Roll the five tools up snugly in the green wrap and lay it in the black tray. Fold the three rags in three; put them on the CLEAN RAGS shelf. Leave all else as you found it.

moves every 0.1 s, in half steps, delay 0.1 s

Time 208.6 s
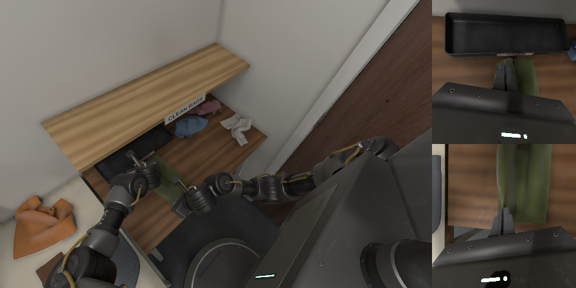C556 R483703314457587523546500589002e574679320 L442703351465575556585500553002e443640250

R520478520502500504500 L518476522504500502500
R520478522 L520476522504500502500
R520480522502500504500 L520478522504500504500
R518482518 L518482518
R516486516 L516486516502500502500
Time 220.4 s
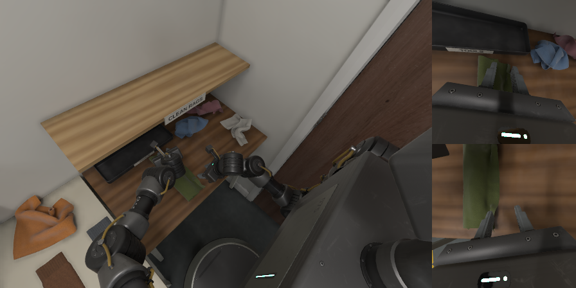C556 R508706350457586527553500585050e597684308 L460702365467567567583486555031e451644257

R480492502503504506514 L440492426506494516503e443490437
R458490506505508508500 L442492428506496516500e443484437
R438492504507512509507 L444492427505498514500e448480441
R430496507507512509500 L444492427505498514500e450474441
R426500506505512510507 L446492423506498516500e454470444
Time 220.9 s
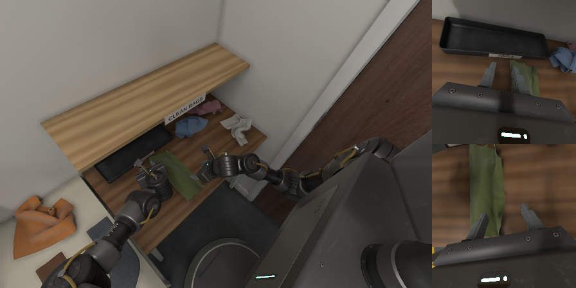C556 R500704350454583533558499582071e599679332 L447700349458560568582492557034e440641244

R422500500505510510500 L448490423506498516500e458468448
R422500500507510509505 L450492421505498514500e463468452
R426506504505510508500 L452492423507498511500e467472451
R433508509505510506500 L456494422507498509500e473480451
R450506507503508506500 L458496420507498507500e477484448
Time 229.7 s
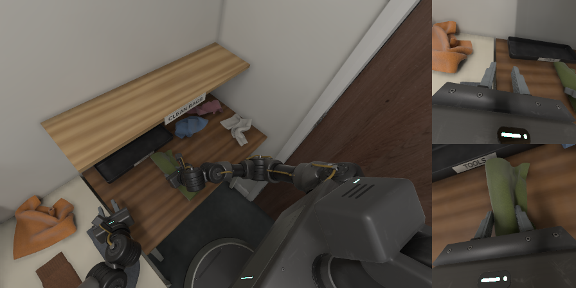C556 R473717352453575547571500571046e570693351 L422696306446543572580500560034e418644206

hold
hold
hold
R500502502500500500495
hold
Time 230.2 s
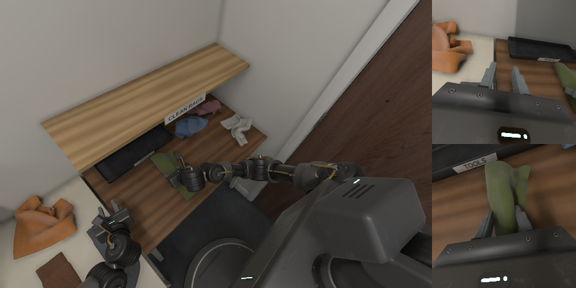C556 R473717352453574547571500571044e570693351 L422696306446543572580500560034e418644206

R502500500
hold
hold
hold
hold
hold
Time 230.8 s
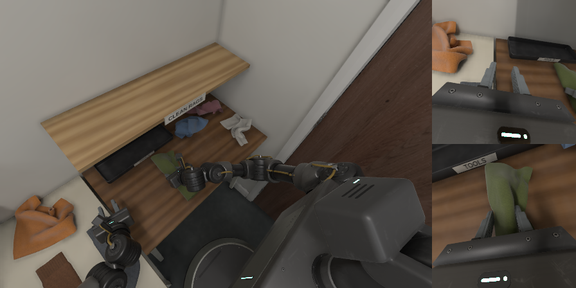C556 R473717352453574547571500571043e570693351 L422696306446543572580500560034e418644206

hold
hold
hold
hold
hold
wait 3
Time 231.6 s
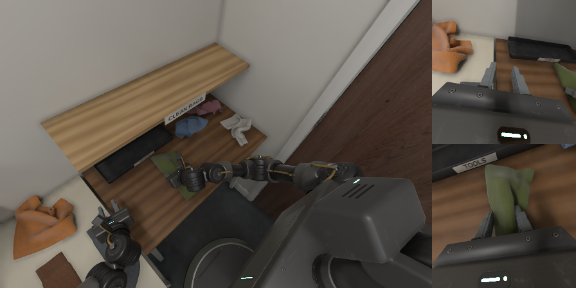C556 R473717352453574547571500571043e570693351 L422696306446543572580500560034e418644206

hold
hold
hold
hold
hold
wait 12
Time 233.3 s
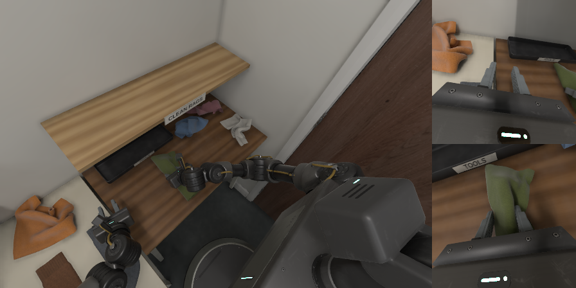C556 R473717352453574547571500571043e570693351 L422696306446543572580500560034e418644206

hold
hold
hold
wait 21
Re495502494
hold
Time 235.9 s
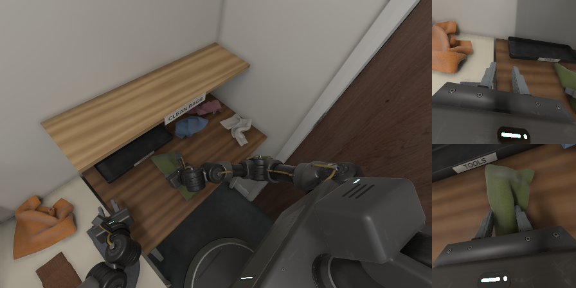C556 R473717352453574547571500571043e570693351 L422696306446543572580500560034e418644206

Re489504489
hold
Re485502488
R500498500
R500490500500498500500e488508479
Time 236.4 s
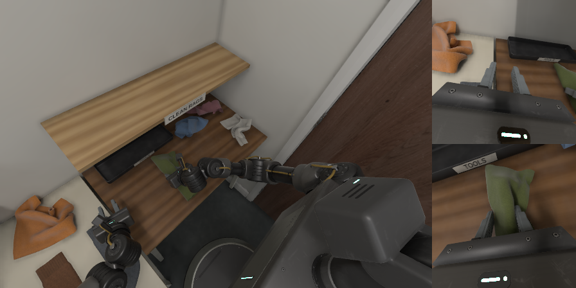C556 R473716352452574547571500571043e567694349 L422696306446543572580500560034e418644206

R500480500500496500500e491514471
R498466500500492500500e494520462
R498458498502486502500e498522458
R500464498504480504500e503518468
R498470496506474503500e508512481
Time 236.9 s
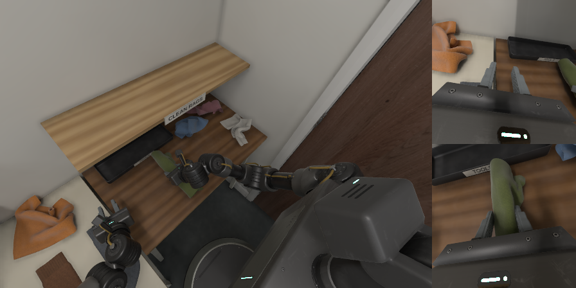C556 R473709352447573543563500577043e566699340 L422696306446543572580500560034e418644206

R496478496506472503500e511508487
R495484494506472503500e511508489
R495488494507472505505
R493490495506472503500
R494490497506472503500
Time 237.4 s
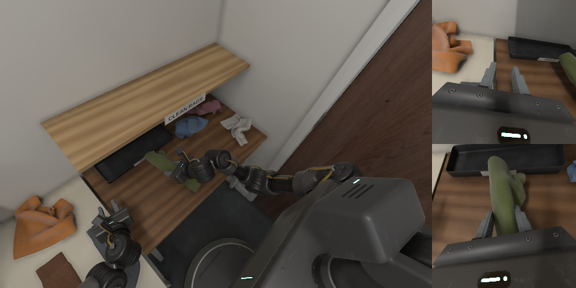C556 R472705351436569533543497590043e569700338 L422696306446543572580500560034e418644206

R491492495506472503500
R489492495508472503500e507488533
R488494497508472503500e509482545
R488496497508470503500
R488498497508472503500
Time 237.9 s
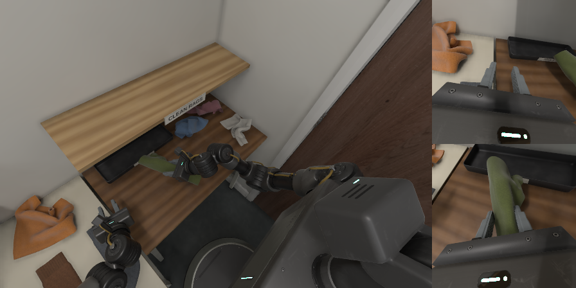C556 R469704350427566520519491598042e571698344 L422696306446543572580500560034e418644206

R487496495508472503500
R487496495508472503500
R488496497510472501500
R486498497510472501500
R485498495510472503500
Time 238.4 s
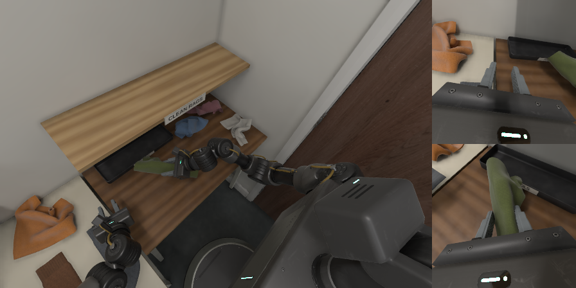C556 R466703349423564509498484599042e572696349 L422696306446543572580500560034e418644206

R486498497510472503500
R486498497510472503500
R486498497508472501500
R488498497508476501500
R490498497506480501500
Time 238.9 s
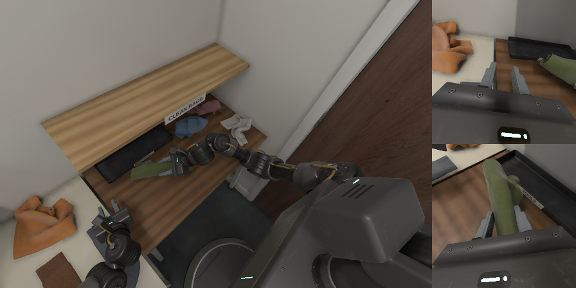C556 R462703348422562494473475593042e570691355 L422696306446543572580500560034e418644206

R494498499504486502500
R496498498504490502500
hold
hold
hold
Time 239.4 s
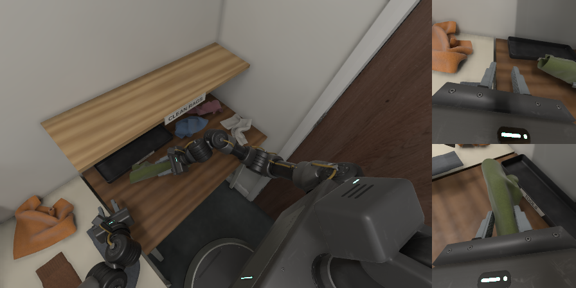C556 R460703348422562490466472590042e569690356 L422696306446543572580500560034e418644206

hold
hold
hold
hold
hold
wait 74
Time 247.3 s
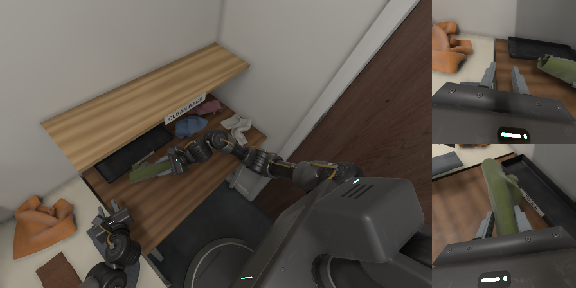C556 R460703348422562490466472590042e569690356 L422696306446543572580500560034e418644206

hold
hold
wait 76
R498498504
R489498515504496500500e488496497
R475496533510494501500e475494495
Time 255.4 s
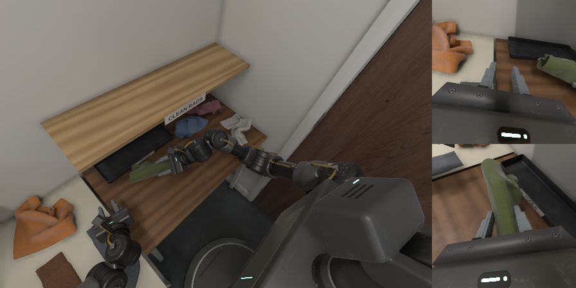C556 R460703349422562489465471589042e569689356 L422696306446543572580500560034e418644206

R463494548516490502500e463490490
R454494557520486502500e453486489
R449496555522482502500e444482486
R449500550522480504500e440480482
R452502537521476504500e442478480
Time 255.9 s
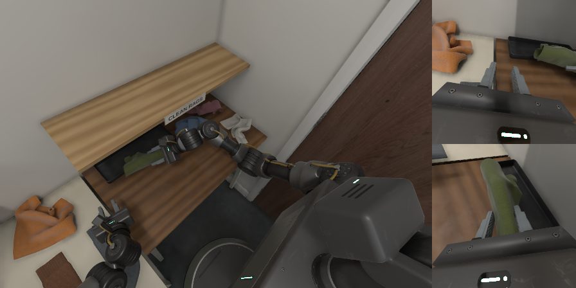C556 R448702362422562489454457578042e556685353 L422696306446543572580500560034e418644206

R458506520517476504500e448478481
R465506508513478505500e454480483
R472506499511482505500e464484486
R481502496506486503500e475488491
R491502495
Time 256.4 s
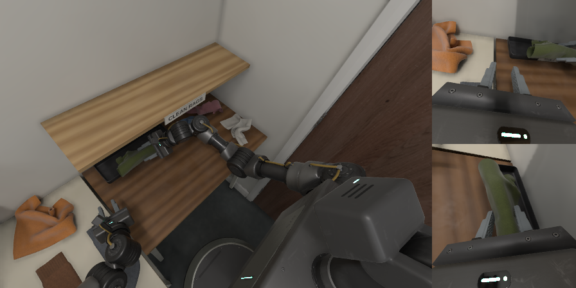C556 R440703364423561482444448564042e547681350 L422696306446543572580500560034e418644206

hold
hold
hold
hold
hold
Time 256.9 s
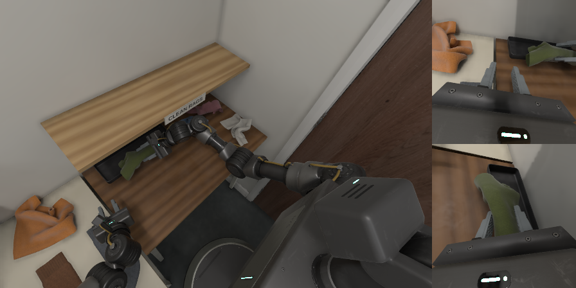C556 R440704364423561481443447563042e545680349 L422696306446543572580500560034e418644206

hold
hold
hold
hold
hold
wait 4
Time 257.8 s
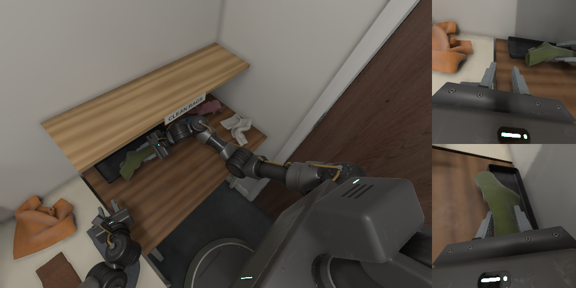C556 R440704364423561481443447563042e545680349 L422696306446543572580500560034e418644206

hold
hold
hold
hold
hold
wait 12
